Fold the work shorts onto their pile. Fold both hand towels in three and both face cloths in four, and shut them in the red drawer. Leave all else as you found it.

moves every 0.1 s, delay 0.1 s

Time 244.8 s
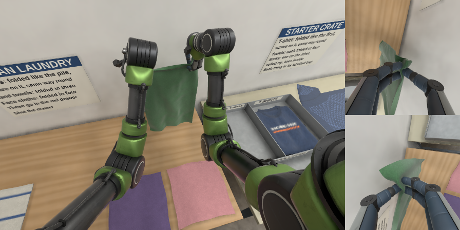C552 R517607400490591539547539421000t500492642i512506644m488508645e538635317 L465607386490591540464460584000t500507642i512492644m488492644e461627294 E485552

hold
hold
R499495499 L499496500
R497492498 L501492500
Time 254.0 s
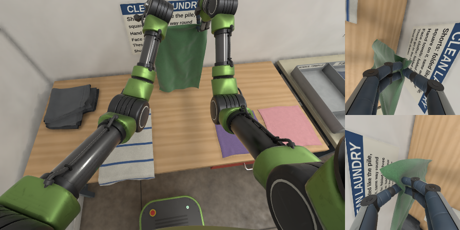C558 R529609444493585552537550422000t500492642i512506644m488508645e545616328 L478609437493585552475448582000t500507642i512492644m488492644e465604316 E492558

R492504537504500500500 L492504538504500500500
R493504535504500501500 L492503536504500500500
R495502525 L495502524
hold
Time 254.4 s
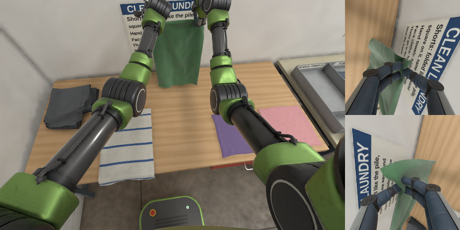C558 R526611456493584555536553423000t500492642i512506644m488507645e544608332 L476611449492584554475446580000t500507642i512492644m488492644e464591321 E492558

hold
L499497498
L498498498501500500500
L498498498
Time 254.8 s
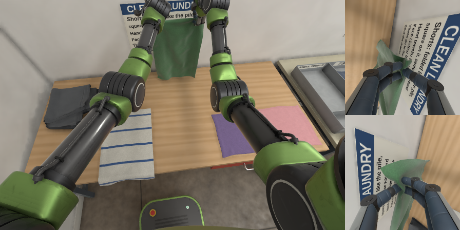C558 R526611457492583555536554424000t500492642i512506644m488507645e544607333 L476611451493583555475445580000t500507642i512492644m488492644e464589322 E492558

L498499498
hold
R500500493 L499500492
R502503478500500499500 L501503477
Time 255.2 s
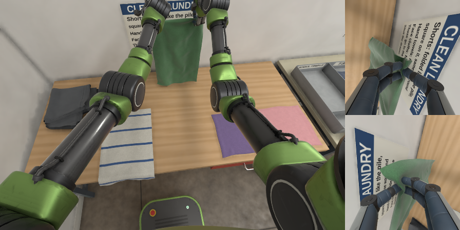C558 R526611457492583555536554424000t500492642i512506644m488507645e544608332 L476611450493583555475445580000t500507642i512492644m488492644e464590322 E492558

R504507462499499499500 L503507460499500500500
R505510448498499499500 L505511445
R508514431497500499500 L508515429497500500500
R511519415496500499500 L511520414496500500500
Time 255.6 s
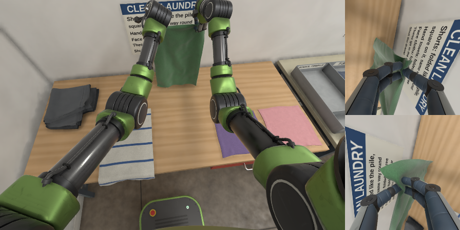C558 R528615442493584554537553423000t500492642i512506644m488507645e545621324 L478615435493584554475446580000t500507642i512492644m488492644e464610313 E492558

R513524400495500499500 L513525400495500499500
R514528390494500499500 L514529390494500499500
R514536387493500499500 L514536387493500499500
R514544389491500499500 L513544389491499499500
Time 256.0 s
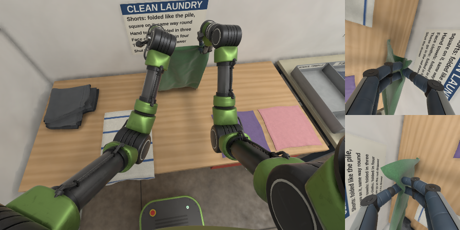C558 R533624408494586550538548421000t500492642i512506644m488507645e547641302 L483624401494586550475450583000t500507642i512492644m488492644e464634292 E492558

R513554396489500499500 L512555396490499499500
R513563403488500499500 L511565403488500499500
R512572410487500498500 L511574410487500499500
R511578414487500498500 L510579415487500499500
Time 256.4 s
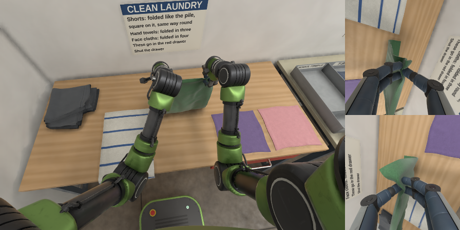C558 R538644376495592539538538416000t500492642i512506644m488507645e550654272 L487644369495592540474460588000t500507642i512492645m488492644e460649268 E492558

R510582419486500498500 L510583419486500499500i500515493
R510584422486500498500 L509585423485500498500
R510585426485500498500 L509586427485500498500
R510586430485500498500 L508587431484499498500
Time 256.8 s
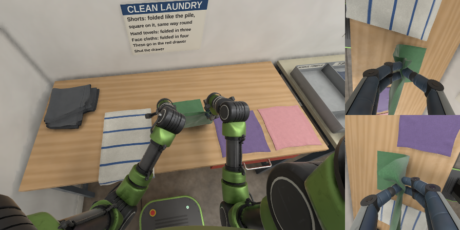C558 R541672350497597525539524411000t500492642i512506644m488508645e551656241 L491672343497597525474475593000t500507642i512492645m488492644e450656248 E492558

R509584435485500498500 L507585435485499498500
R508581439486500498500 L507582439486500498500
R508575444488500498500 L506576444488500498500
R507568449490500498500i500486493 L505569449489500498500
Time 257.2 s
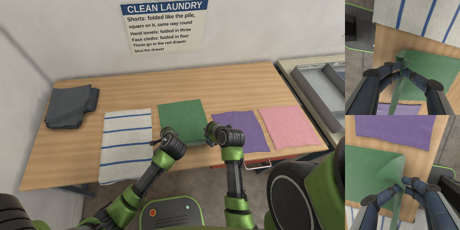C558 R544700329499600508539508408000t500492642i512506645m488508645e550652222 L493700322499600509473490596000t500507642i512491645m488492644e442657236 E492558

R506559456492500499500 L504560456491500499500
R505549462494500499500 L504550463494500499500t500483491
R504536471 L503537472496500499500
R503524479 L502525480
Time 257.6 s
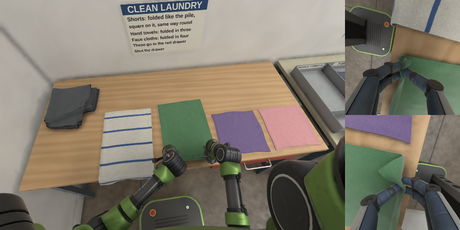C558 R546718316500600501539500408000t500492642i512506645m488508645e549649214 L495718309500600502473498596000t500507642i512491645m488492644e437657232 E492558

R502513487 L501515487
hold
hold
hold
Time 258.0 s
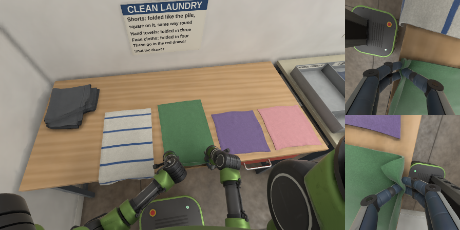C558 R547721312500600500539500408000t500492642i512506645m488508645e549648212 L496721306500600501473499596000t500507642i512491645m488492644e436657231 E492558

hold
Rt500516492i500487494m500486493 Lt500484491i500515493m500512494
Rt500505497i500498498m500496497 L499500500t500496497i500504497m500502498
Rt500487502i500514501m500513500 Lt500514503i500488501m500487502
Rt500477503i500522502m500521501 Lt500524503i500480501m500480502
Rt500476504i500522502m500522502 Lt500525503i500479501m500479502
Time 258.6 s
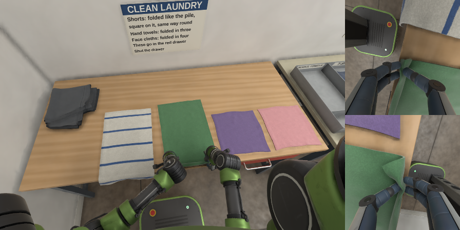C558 R547721312500600500539500408019t500481644i512518646m488518645e549648212 L495722306500600500473500596020t500518644i512481646m488481646e436657231 E492558

Rt500486502i500513501m500513501 Lt500515501i500487501m500488501
Rt500496500i500505500m500505500 Lt500505500i500496500
Lt500500501
Rt500501500
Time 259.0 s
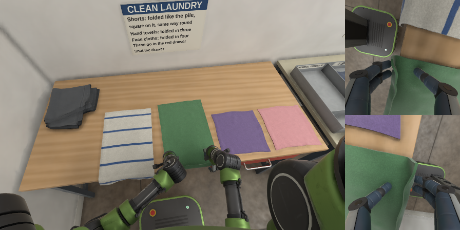C558 R547721313500600500539500408044t500469645i512530647m488530646e549648212 L495722306500600500473500596045t500532645i512470646m488470646e436657231 E492558

R500499500 Lt500499500
L500499500
hold
R500499499
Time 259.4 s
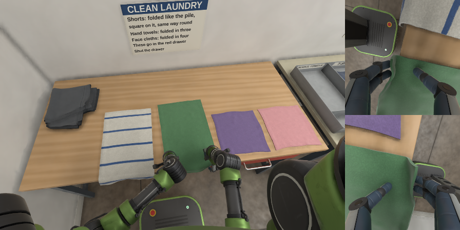C558 R547721313500600500539500408044t500469646i512530647m488530646e548648212 L495721306500600500473500596044t500531645i512470646m488470647e436657231 E492558

L500499499
R500499499
L500499499
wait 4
R500500500 L501500501
hold
hold
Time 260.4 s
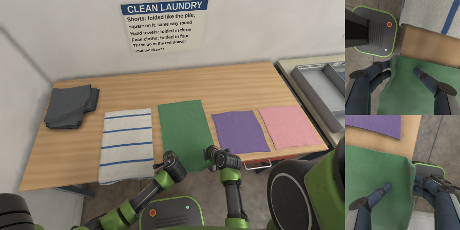C558 R547721313500600500539500408044t500469646i512530647m488530646e548648212 L496721306500600500473500596044t500531645i512470646m488470647e437657232 E492558

hold
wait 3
B499500499
B498500499
B497499499
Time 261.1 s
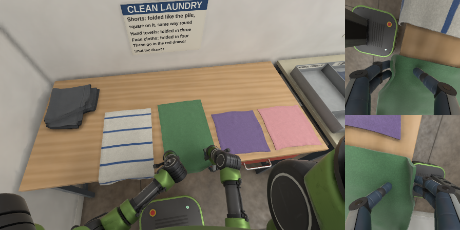C558 R547721313500600500539500408044t500469646i512530647m488530646e548648212 L496721306500600500473500596044t500531645i512470646m488470647e437657231 E492558

B497499499
B496499498
B495500497
B494499497
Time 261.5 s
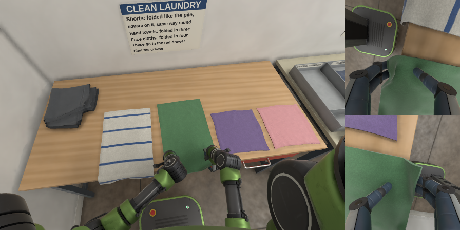C558 R547721313500600500539500408044t500469646i512530647m488530646e548648211 L496721306500600500473500596044t500531645i512470646m488470647e437657231 E492558

B493499497
B492499497
B492499496
B492499496
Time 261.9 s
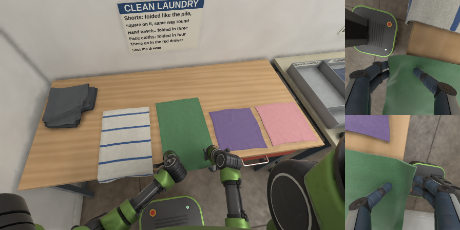C558 R547721313500600500539500408044t500469646i512530647m488530646e549648211 L496721306500600500473500596044t500531645i512470646m488470647e437657231 E492558

B491499496
B491499495
B491498495
B490498495
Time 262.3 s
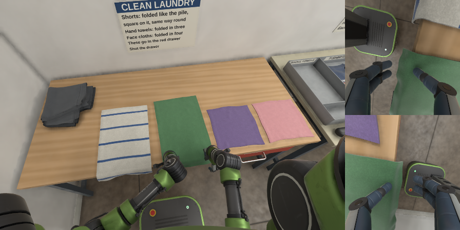C558 R547721313500600500539500408044t500469646i512530647m488530646e549648211 L496721306500600500473500596044t500531645i512470646m488470647e437657231 E492558

B489499495
B489499495
B489498495
B489498495
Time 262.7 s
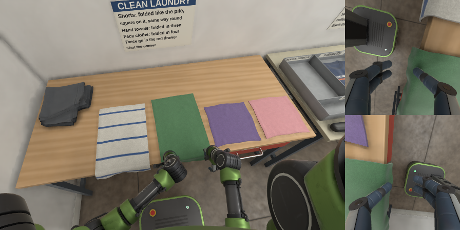C558 R547721313500600500539500408044t500469646i512530647m488530646e549648211 L496721306500600500473500596044t500531645i512470646m488470647e437657231 E492558

B489499495
B490499495
B490498494
B490498495
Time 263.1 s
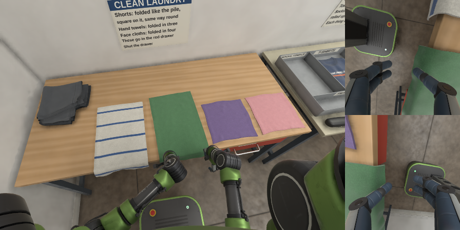C558 R547721313500600500539500408044t500469646i512530647m488530646e549648211 L496721306500600500473500596044t500531645i512470646m488470647e437657232 E492558

B490499495
B490499495
B490499495
B491499496
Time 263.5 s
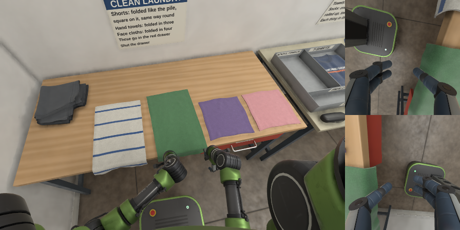C558 R547721313500600500539500408044t500469646i512530647m488530646e548648211 L496721306500600500473500596044t500531645i512470646m488470647e437657231 E492558

B492499496
B492499496
B493499497
B494499497
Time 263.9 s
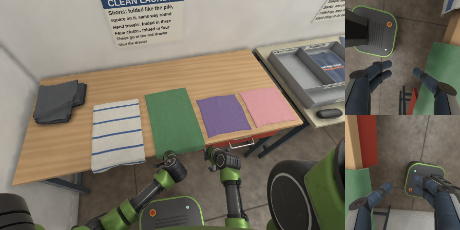C558 R547721313500600500539500408044t500469646i512530647m488530646e548648212 L496721306500600500473500596044t500531645i512470646m488470647e437657231 E492558

B494499497
B494499497
B496499498
B497499499
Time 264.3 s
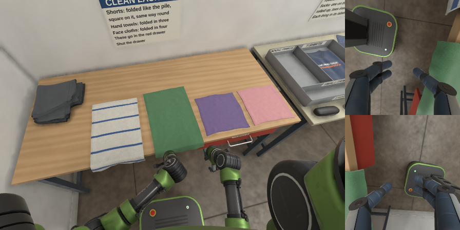C558 R547721313500600500539500408044t500469646i512530647m488530646e548648212 L496721306500600500473500596044t500531645i512470646m488470647e437657232 E492558

B497500499
hold
hold
B496499498
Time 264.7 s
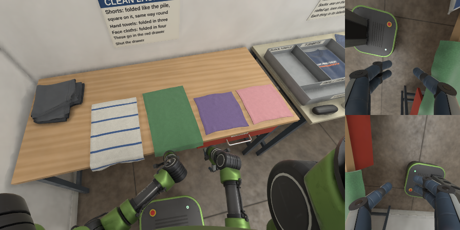C558 R547721313500600500539500408044t500469646i512530647m488530646e548648212 L496721306500600500473500596044t500531645i512470646m488470647e437657232 E492558

B486498493
B472496486
B459495480
B448493476
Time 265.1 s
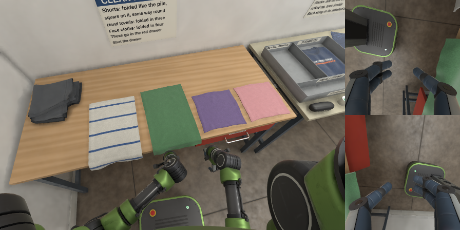C558 R548721311501600500539499408044t500469646i512530647m488530646e550648205 L496722304500600500473500596044t500531645i512470646m488470647e438656226 E492558

B442493473
B441493472
B445494473
B453494476
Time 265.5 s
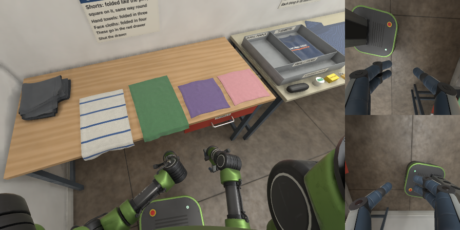C558 R547721313500600501539501408044t500469646i512530647m488530646e548648210 L495721307500600501473499596044t500531645i512470646m488470647e437657231 E492558

B464496482
B477497489
hold
hold
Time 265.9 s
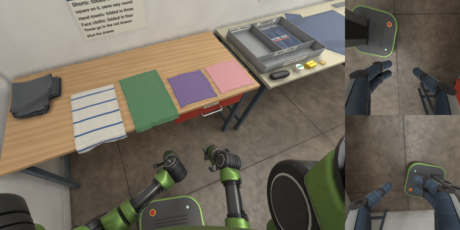C558 R547721314500600501539501408044t500469646i512530647m488530646e548648214 L495721307500600501473499596044t500531645i512470646m488470647e436657234 E492558

R498500506t500499500i500501500m500501500 L497499505t500501500i500499500 B500500500
R495493518501499500500 L490484513500500500500
R492485531502499501500 L483467520501499501500
R491480543503499501500 L477456528502499501500
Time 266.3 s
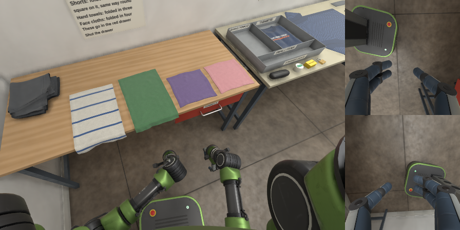C558 R547720315500600501540501408045t500468646i512531647m488531646e550649214 L494719308500600500473500596045t500532645i512469646m488470647e437657231 E492558

R491479549502499501500 L473453534502499501500
R493480551502498501500 L472454538502499501500
R495480551502498501500 L471454539502499501500
R498480548502498501500 L471456539502499501500
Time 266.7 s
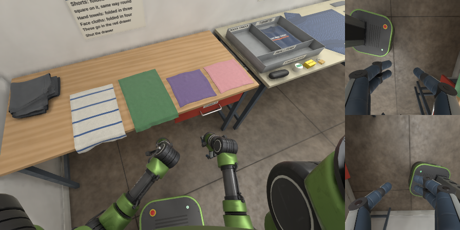C558 R543713332499600503541503409046t500468646i512531647m488531646e551654230 L486703320500600502471498596045t500532645i512469646m488470647e440657234 E492558

R501480545503499502500 L471456539502499501500
R504480541508499504500 L471458539502498502500
R506481539513500506500 L471459540502498502500
R509482539517500507500 L470460542502498501500
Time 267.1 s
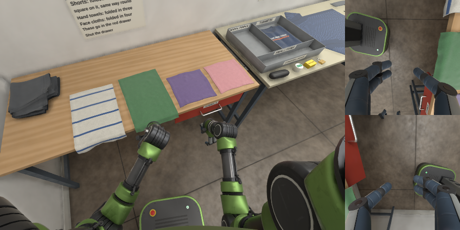C558 R544707347496600509542510410046t500468646i512531647m488531646e550656241 L476689333499600504470496595045t500532645i512469646m488470647e444657241 E492558

R511482539518501508500 L470461542502498501500
R514482539519501508500 L470461543503498501500
R516483539520501508500 L470462544
R519484538520501508500 L469463545502498501500
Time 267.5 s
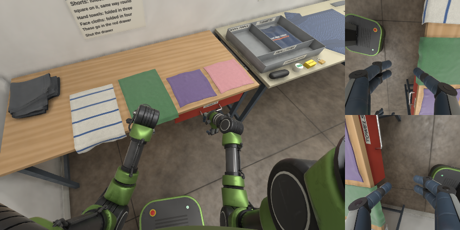C558 R547701361487595529540531414046t500468646i512531647m488531646e550657245 L466676348498600506468493594046t500532645i512469646m488470647e448655254 E492558

R522483539520502509500 L469463545502498501500
R525484538520502509500 L469464545502498501500
R528484538520502509500 L469465546503498501500
R530485537520501508500 L469466547
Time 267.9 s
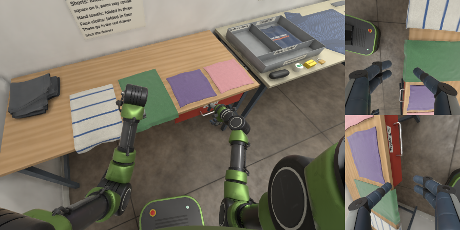C558 R554696375478584549534554423046t500468646i512531647m488531646e551657251 L456664363497600508466492594046t500532645i512469646m488470647e448650270 E492558

R533485537520501508500 L468467548503498501500
R535485536520501508500 L468468549
R537486535520502509500 L468469549502498501500
R540486534520502509500 L468470550502498501500
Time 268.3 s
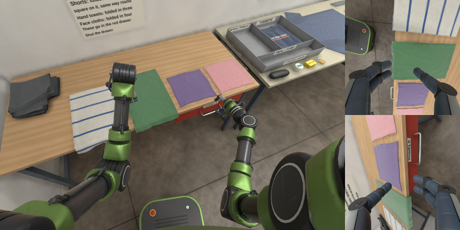C558 R565691388471569567527573437046t500468646i512531647m488531646e555656261 L445654380496599510464489593046t500532645i512469646m488470647e446642286 E492558

R540487532519502508500 L469472547503498501500
R530489522514501505500 L477480533
R516493511 L487488517502499500500
hold
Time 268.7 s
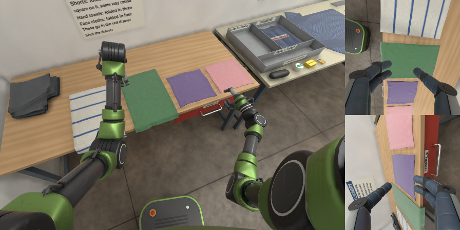C558 R577687398467552579520586452046t500468646i512531647m488531646e561654270 L436646394495599512463487592046t500532645i512469646m488470647e443634296 E492558

L498498499
hold
hold
hold
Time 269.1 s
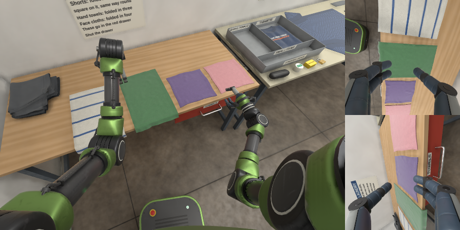C558 R578686398467551580520586453046t500468646i512531647m488531646e561654271 L435645395495599512462486592046t500532645i512469646m488470647e443634297 E492558

hold
R500501499 L500502499
R500505499e500507501 L500506498e500506501
R500511499e500513501 L499512498e500512501
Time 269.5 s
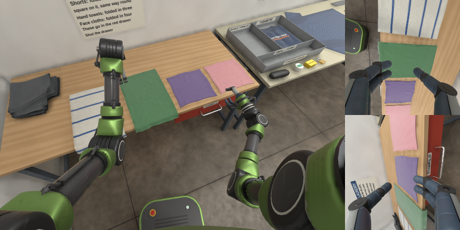C558 R578687398467551580520586453046t500468646i512531647m488531646e561654270 L435645395495599512462486592046t500532645i512469646m488470647e443635296 E492558

R499518499e500520501 L499518498e500519502
R499523499e500524501 L499523499e500523501
R499529499e501526502 L499529499e500526500
R500532499e501526502 L499532499e500528499
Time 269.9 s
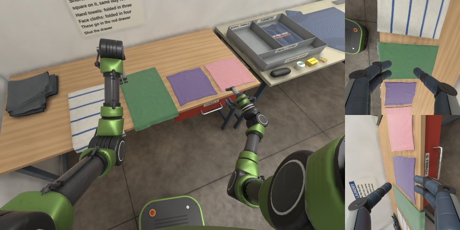C558 R578687399467551580520586453046t500468646i512531647m488531646e561655271 L435645395495599512462486592046t500532645i512469646m488470647e443636296 E492558

R500530499e501526502 L500531499e500527500
R500527499e501526502 L500528499e500526501
R499526499e500526501 L500526498e500526501
R499526499e500526501 L499526498e500526501
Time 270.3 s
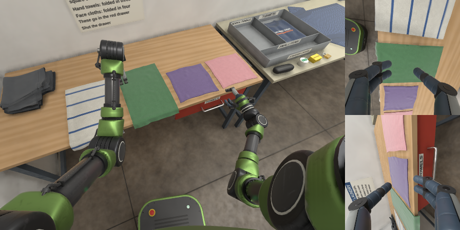C558 R578688398467551580520586453046t500468646i512531647m488531646e561655271 L436647395495599512462487592046t500532645i512469646m488470647e443636296 E492558

R499525499e500526501 L499525498e500526501
R500525499e500526501 L499526499e500526501
R500525499e500527501 L499525499e500525502
R500526499e500527501 L499526499e500526502
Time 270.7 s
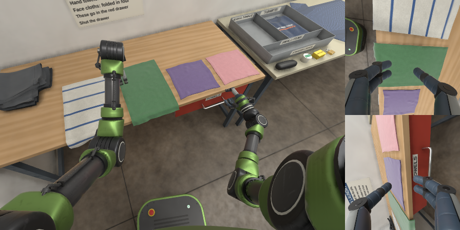C558 R578688399467551580520586453046t500468646i512531647m488531646e561655271 L435647395495599512462486592046t500532645i512469646m488470647e443636296 E492558

R500527499e500527501 L499527499e500526501
R499525499e500527501 L500526499e500526501
R499525499e500527501 L500526499e500526501
R499525499e500527501 L500526499e500526501
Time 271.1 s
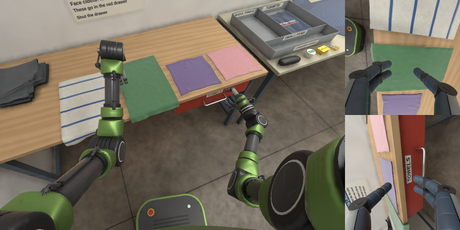C558 R578688399467551580520586453046t500468646i512531647m488531646e561655271 L435647395495599512462487592046t500532645i512469646m488470647e443636296 E492558

R500526499e500527501 L499526499e500526501
R500526499e500527501 L499526499e500526501
R500526499e500527501 L499526499e500526501
R499526499e500527501 L499526498e500526501
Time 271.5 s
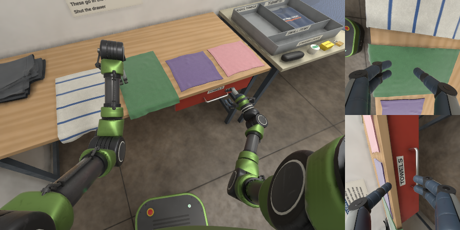C558 R578688399467551580520586453046t500468646i512531647m488531646e561655271 L435647395495599512462486592046t500532645i512469646m488470647e443636296 E492558

R499526499e500527501 L500526498e500526501
R499526499e500527501 L500526498e500526501
R500525499e500527501 L500526499e500526501
R500522499e500527500 L499523499e500525502
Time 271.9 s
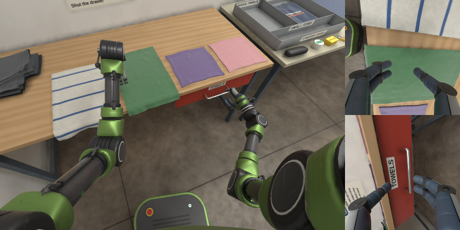C558 R578688399467551580520586453046t500468646i512531647m488531646e561655271 L435646395495599512462487592046t500532645i512469646m488470647e443636296 E492558

R500517499e500525500 L499518499e500522504
R500512499e500518500 L499512499e500515503
hold
hold
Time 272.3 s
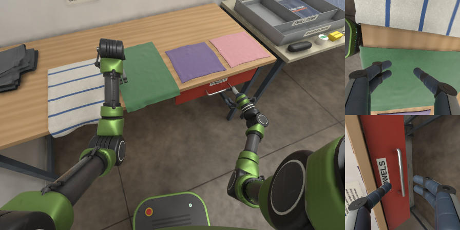C558 R578686398467551580520586453046t500468646i512531647m488531646e561654271 L435645395495599512462487592046t500532645i512469646m488470647e443634296 E492558

R499500499
hold
hold
hold
R494505511t500505500i500495500m500496500
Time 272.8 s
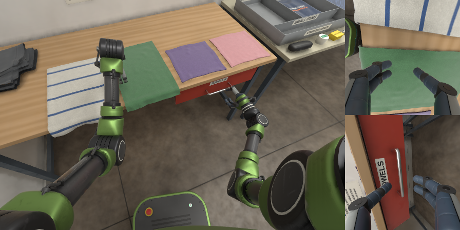C558 R578686399467551580520586453046t500468646i512531647m488531646e561654271 L435645395495599512462486592046t500532645i512469646m488470647e443634297 E492558

R490511523501500501500
R487515530t500505500i500495500m500495500
R487516528t500503499i500498500m500498500
R489513523t500511497i500492498m500492498
